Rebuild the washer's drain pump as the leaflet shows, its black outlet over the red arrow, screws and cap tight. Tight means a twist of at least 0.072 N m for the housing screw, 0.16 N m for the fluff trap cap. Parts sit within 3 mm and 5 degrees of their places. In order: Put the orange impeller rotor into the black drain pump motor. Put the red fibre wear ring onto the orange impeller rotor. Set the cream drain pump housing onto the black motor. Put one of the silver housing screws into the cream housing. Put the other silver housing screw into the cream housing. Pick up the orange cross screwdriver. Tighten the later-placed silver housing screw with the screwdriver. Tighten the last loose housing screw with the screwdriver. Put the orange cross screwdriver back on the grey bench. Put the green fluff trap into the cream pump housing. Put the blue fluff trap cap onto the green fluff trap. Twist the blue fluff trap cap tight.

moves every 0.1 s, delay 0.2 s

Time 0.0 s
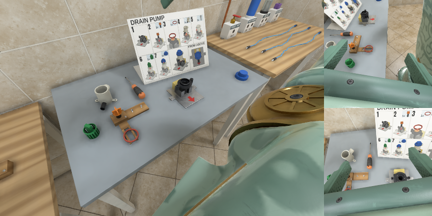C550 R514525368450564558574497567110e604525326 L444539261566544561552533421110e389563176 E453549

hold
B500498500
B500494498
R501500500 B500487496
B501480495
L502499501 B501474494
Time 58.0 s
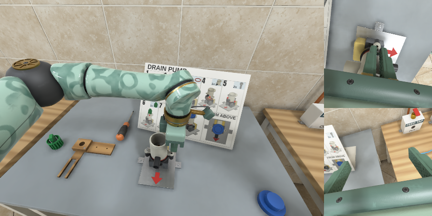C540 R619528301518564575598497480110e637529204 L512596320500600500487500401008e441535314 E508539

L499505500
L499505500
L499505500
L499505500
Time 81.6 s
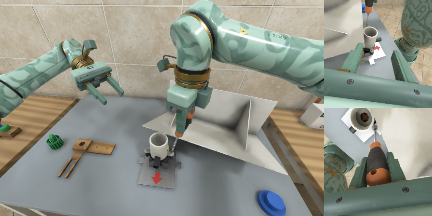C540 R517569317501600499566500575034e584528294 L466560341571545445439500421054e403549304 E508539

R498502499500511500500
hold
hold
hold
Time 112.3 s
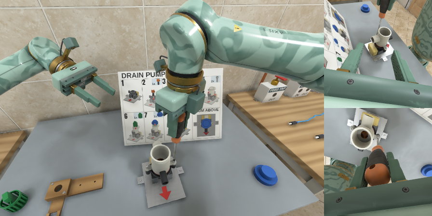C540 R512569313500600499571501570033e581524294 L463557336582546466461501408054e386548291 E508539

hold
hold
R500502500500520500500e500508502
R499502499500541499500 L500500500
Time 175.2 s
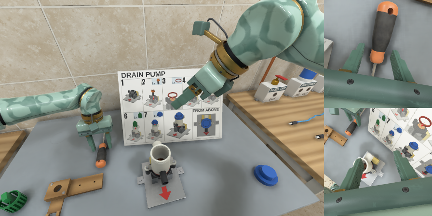C540 R523556330454583531558502581058e610532281 L444613336506597476403500476050e392548296 E508539

R549511516496513493500 L484473483499480498497
R546510515496512494500 L476488475498469497500
R535508511497509496500 L472496471498465497500
R524505507498507497500 L472498470499465497500
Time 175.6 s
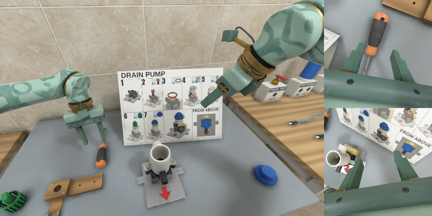C540 R542561337466588533571501570058e616532275 L438602330514597478411503455047e381545285 E508539

R513502503499504498500 L472498470499464497500
L471498471498464496500
L470498472498464496500
L470497473499464497500
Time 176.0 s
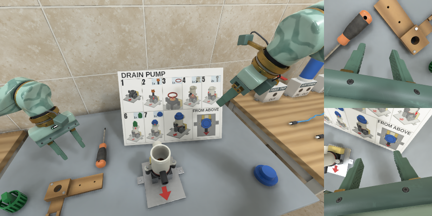C540 R551563340472590533577500564058e618531274 L426601318528595488447505415047e368544261 E508539

L471497472499464497500
L470498472498465497500e497494439
L469498472498465497500e502497438
L470498473499465496500e508497440
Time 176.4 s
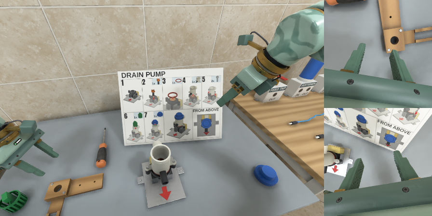C540 R551563340473590533577500564058e618531274 L413601306536593505500505400047e364540234 E508539

L470498473499466497500e512497443
L471498475498468498500e515499450
L478498481499475498500
L485499487499484498500
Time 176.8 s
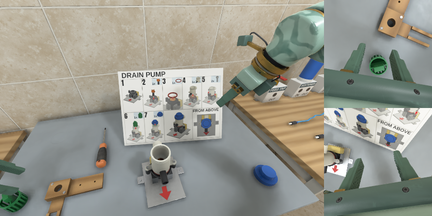C540 R551564340473590533577500564058e618532274 L399600294534591522551502414047e369540209 E508539

L492499493499492499500
L497500498500497500500
hold
hold
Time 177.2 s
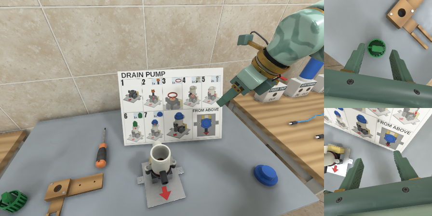C540 R551563340473590533577500564058e618531274 L394600289531591528569499428047e372539202 E508539

hold
hold
L503508501500497501500
L505517503500493501500
L504519502
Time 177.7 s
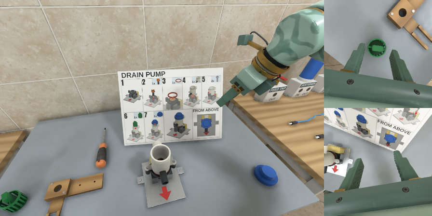C540 R551563340473590533577500564058e618531274 L394602290529591529571500430047e372539202 E508539

L502516500500498500500
L500509499
Le500504500
hold
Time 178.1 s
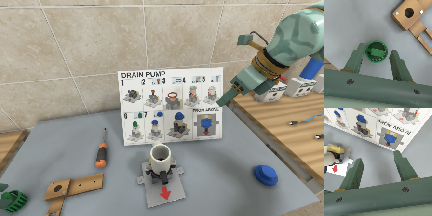C540 R551563340473590533577500564058e618531274 L395608290528591530574500432047e371540204 E508539

hold
L500500500
L500500500500500500460
L500500500500500500460
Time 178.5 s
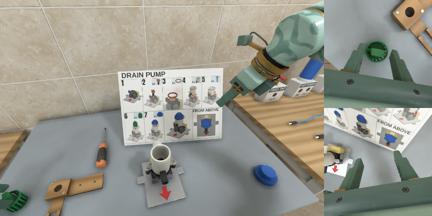C540 R551564340473590533577500564058e618531274 L395608290528591530574500432047e371541204 E508539

L500499500500500500470
hold
hold
L500500499
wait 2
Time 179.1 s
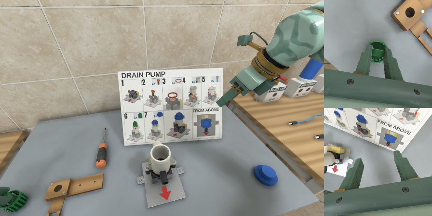C540 R551564340473590533577500564058e618531274 L395608290528591530574500432023e371541204 E508539

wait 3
L500487500
L500474500
L501461500e502494495
L502452501500499500500e502495496
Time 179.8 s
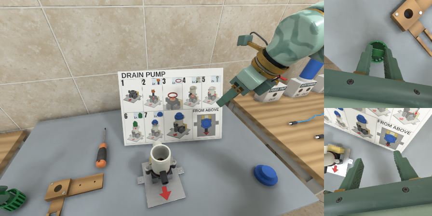C540 R551564340473590533577500564058e618531274 L395603290528591530574500432023e372540203 E508539

L506448503500498500500e500494502
L511449506500497500500e497493509
L520454512500495500500e492494521
L530461517499492500500e487496534
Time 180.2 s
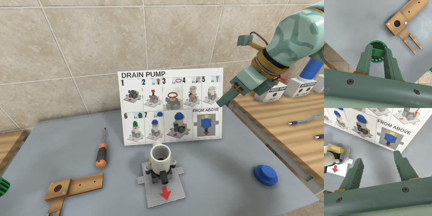C540 R551563340473590533577500564058e618531274 L398578292526591531576501435023e371537203 E508539

L538472522499490500500e485498547
L543482525500489500500e486501557
L546488525500488500500
L548492524500487500500
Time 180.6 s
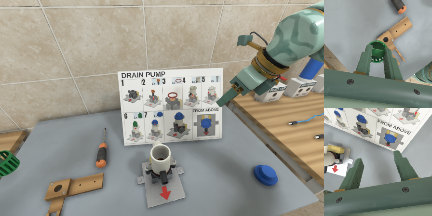C540 R551564340473590533577500564058e618531274 L415567302520592533585500448023e365536223 E508539

L549493522500487500500
L550493518500488500500
L552493514500487499500
L553494510500487499500
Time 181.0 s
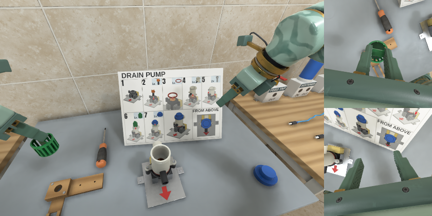C540 R551564340473590533577500564058e618531274 L437564310513593536594501466023e367540259 E508539

L553494507501487500500e545492572
L553494504501488500500
L553494500501488500500e554478552
L553494497501488500500e556469541
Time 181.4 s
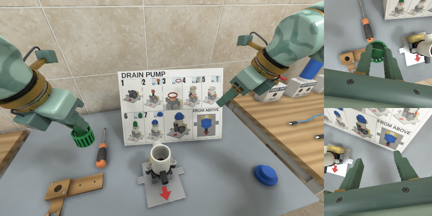C540 R551563340473590533577500564058e618531274 L460561313505592538599501485023e386537291 E508539

L553494497501488499500e557467531
L553494496501488499500e560469524
L553495496501488499500e561475519
L551499496501488499500e560479512
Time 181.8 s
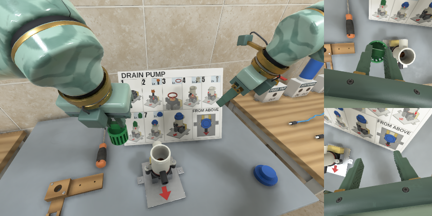C540 R551564340473590533577500564058e618531274 L481559312498592540600501503023e413524306 E508539

L545512496501488499500e554491509
L535525496501489499500e543505508
L519528498500493499500e523511506
L506523499500497499500e509509503
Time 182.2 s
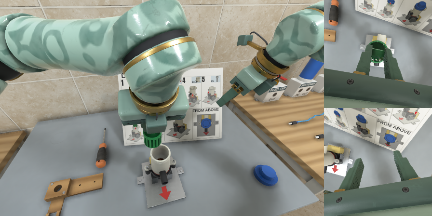C540 R551563340473590533577500564058e618531274 L501566311490591541597501523023e436519311 E508539

L500513499500499499500e501504501
L500504499
hold
hold
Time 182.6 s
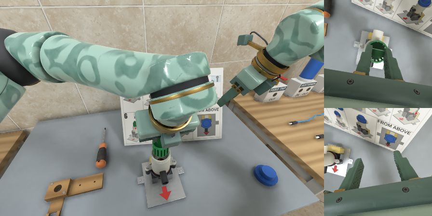C540 R551564340473590533577500564058e618531274 L502571311490591541597500525023e439521312 E508539

L498507499
L498514498
L498519499501500500500
L499520499
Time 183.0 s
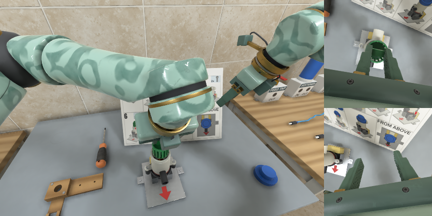C540 R551564340473590533577500564058e618531274 L501574311490591540597500524023e439523312 E508539

L500518499
L500515499
L500512499
L500509499
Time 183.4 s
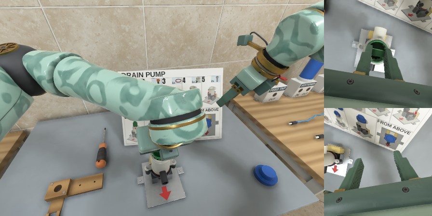C540 R551564340473590533577500564058e618531274 L501582311490591541597500525023e439528313 E508539

hold
hold
hold
L500500500
hold
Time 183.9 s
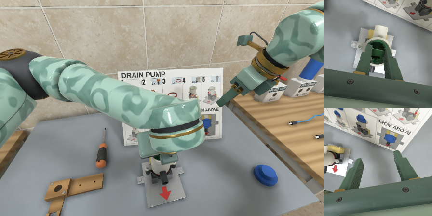C540 R551564340473590533577500564058e618531274 L501584311490590541597500525023e440530314 E508539

hold
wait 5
L500500500500500500512
hold
hold
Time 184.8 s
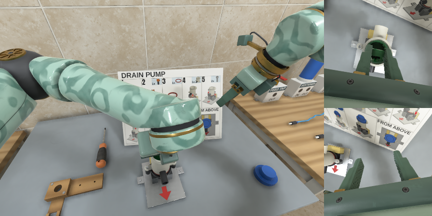C540 R551564340473590533577500564058e618531274 L501584311490591541597500524031e440530314 E508539

L500499499
R501501499500498499508 L500497499
R506507495500492497500 L499489499
R512514491500484496500 L496481502500502500500
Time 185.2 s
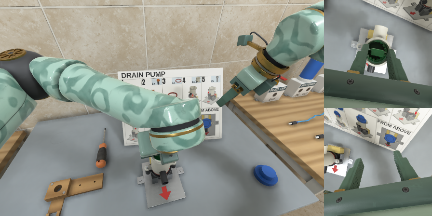C540 R551564340473591533576500565063e618531274 L501584311490591541597500524035e440529313 E508539

R519521486501476494500 L485480511500510500500
R524527482501469491500 L474484520500517500500
R525531481501466490500 L466491525500522500500
R526531481500465490500 L463497528500524500500
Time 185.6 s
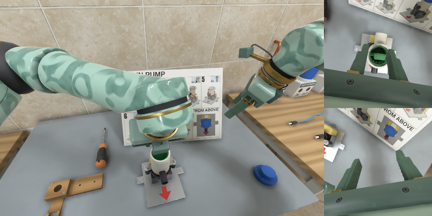C540 R559573334472593524549493587066e623534268 L495577315495591542599500511035e428525311 E508539

R527530481500465490500 L462499528500525500500
R527531481501466490500 L462498527500525500500
R528531480501465490500 L462498527500525500500
R528530481500465490500 L463499526500525500500
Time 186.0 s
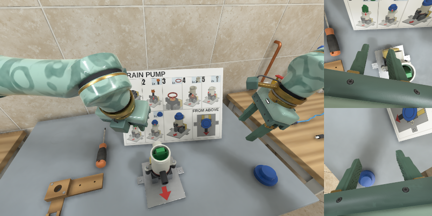C540 R573589324478597510490488599066e628537262 L477575329514591539595500468035e400531301 E508539

R529531481500465489500 L463499526500524500500
R528531482501466490500 L466499524501522500500
R528529483501467490500 L474498518501517500500
R526527485501469491500 L484498511500511500500
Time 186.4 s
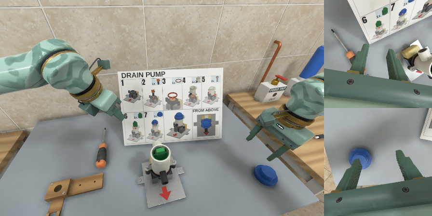C540 R584601317489599502445492583066e631539256 L463575339526591533580499440035e385535289 E508539

R520521488500476493500 L492499505500506500500
R513514492500484495500
R506505496500492497500
R502501498500498499500
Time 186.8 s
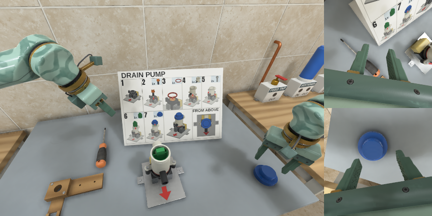C540 R593611311499600500417499556066e633541252 L458575343529591531573499432035e382536286 E508539

hold
hold
R498503497500501500500
R496508494
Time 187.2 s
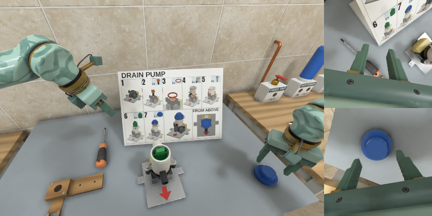C540 R593611311500600500417500556066e633541252 L458575343529591531573499432035e382536287 E508539

R497512494500501500500
R499514497
R500513499
R500511499
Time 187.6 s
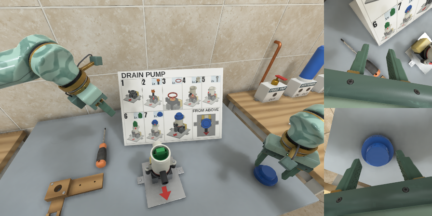C540 R592616309500600500418500557066e633543252 L458575343529591531573499432035e382536287 E508539

hold
R500501500
hold
R499500499500500500460
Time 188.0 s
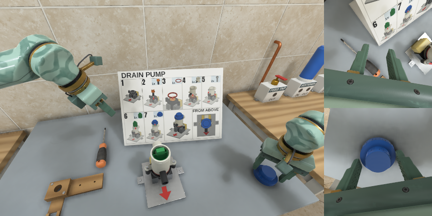C540 R592619309500600500418500557066e633544252 L458575343529591531573499432035e382536287 E508539

R499500499500500500460
R500499500500500500460
R500499500500500500490
R500499500500500500490
R500500499500500500490
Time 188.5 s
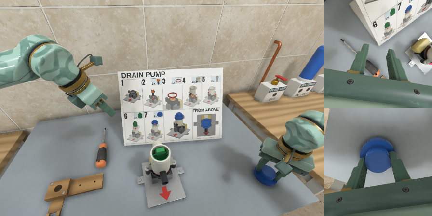C540 R592619309500600500418500557043e633544253 L458575343529591531573499432035e382536287 E508539

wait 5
R499488500
R495476500500499500500
R482468499500496499500
R469466499500493499500e492482515
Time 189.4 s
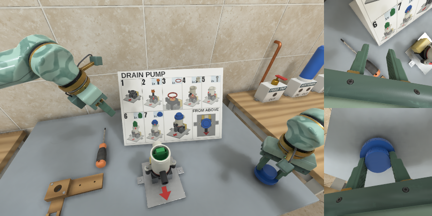C540 R591614309500600500418499557043e633542252 L458575343529591531573499432035e382536286 E508539

R460469500499491500500
R455474500499490500500
R453477501500490500500
R452477500500490501500
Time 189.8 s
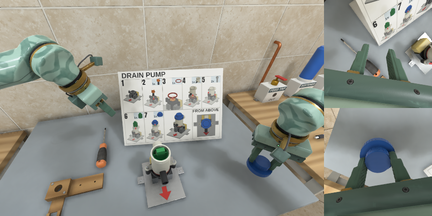C540 R575601310501600500411501546043e628535262 L458575343529591531573499432035e383536287 E508539

R452476500500490501500
R453476500500490500500
R453476500500490500500
R453476500500490501500
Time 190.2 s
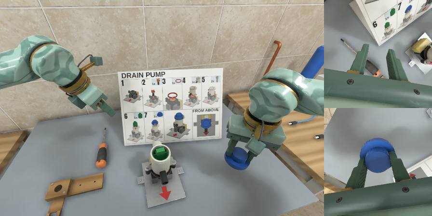C540 R554591310501600500405501532043e616529275 L458575343529591531573499432035e382536287 E508539

R453476500500490501500
R453477500500489500500
R453477500500489500500
R453476500500490501500
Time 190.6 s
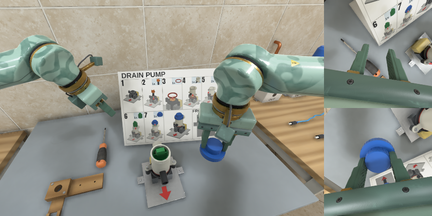C540 R533580311501600500401501516043e600522285 L458575343529591531573499432035e382536287 E508539

R453476500500490501500
R453480500500490500500
R456495500500489500500
R463511500500489501500
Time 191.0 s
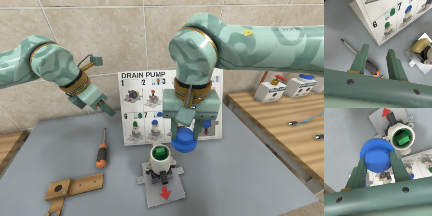C540 R509570311501600500400501498043e581515291 L458575343529591531573499432035e383536287 E508539

R479520501500492501500
R494521500500496501500
R501514500
hold
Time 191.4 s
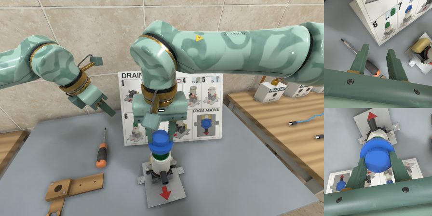C540 R501577311501600499401501488043e572519294 L458575343529591531573499432035e383536287 E508539

hold
hold
R500504498
R500508497501500500500
R500510498
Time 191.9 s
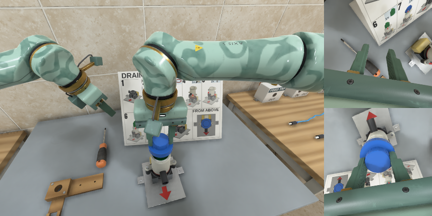C540 R502579311500600500401500488043e572520295 L458575343529591531573499432035e383536287 E508539

R500510499
R500506499
hold
hold
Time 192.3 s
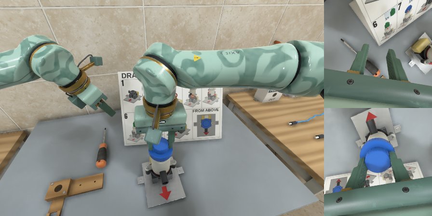C540 R502583311500600500401500488043e572522295 L458575343529591531573499432035e383536287 E508539

R500500500
R500502500
R500504500
R500505499
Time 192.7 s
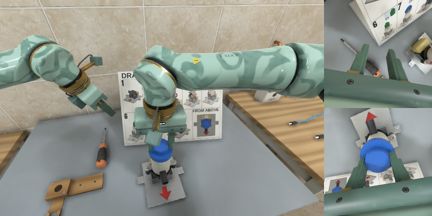C540 R502584311500600500401500488043e572523295 L458575343529591531573499432035e383536287 E508539

R500505499
R500505500
R500503500
R500499500
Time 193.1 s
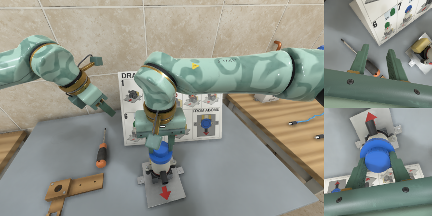C540 R502586311500600500401500488043e572524296 L458575343529591531573499432035e382536287 E508539

hold
hold
hold
hold
hold
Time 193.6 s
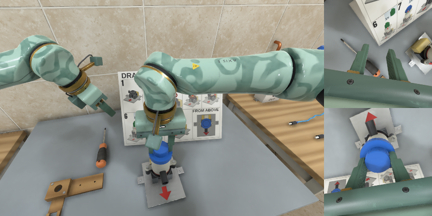C540 R502586311500600500401500488043e572524296 L458575343529591531573499432035e383536287 E508539

R500500500500510500500
R500501500500531499500
R500502500500546499500
R500502500500551499500
R500502500500552499500
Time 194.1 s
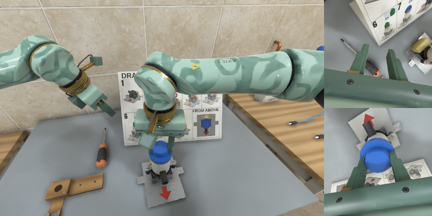C540 R502586311500600500404500528043e572525296 L458575343529591531573499432035e382536287 E508539

R499502501500552499500
R499502501500552499500
R499502501500551499500
R499502501500552499500
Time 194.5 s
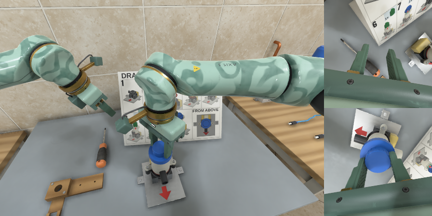C540 R502586311500600500452500588043e572528297 L458575343529591531573499432035e382536287 E508539

R499502501500552500500
R499501502500553500500
R499501502500552500500
R499502503500552500500
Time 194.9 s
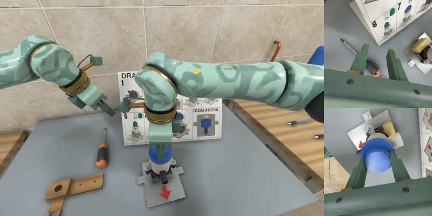C540 R502586311500600500519500598043e573532297 L458575343529591531573499432035e382536287 E508539

R499502503501552500500
R499501503501552500500
R499501503500553500500
R500501504501553499500
